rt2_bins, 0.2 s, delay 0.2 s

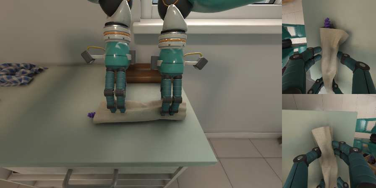R 383 -70 829, -41 1 -91, -91 1 41, 17, tips 0 -18 145, 12 14 147, -12 17 147. L 389 56 841, -45 1 -89, 89 -1 -45, 38, tips 0 28 145, 12 -27 147, -12 -27 147. Base. Head 0 42. Camera 192 0 1049, 74 0 -67, 0 -100 0

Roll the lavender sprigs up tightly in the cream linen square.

0 127 128 127 128 107 127 248 128 128 128 128 126 128 128 128 128 125 128 129 126 108 128 171 128 128 128 128 127 128 128 128 128 128 128 128 128 128
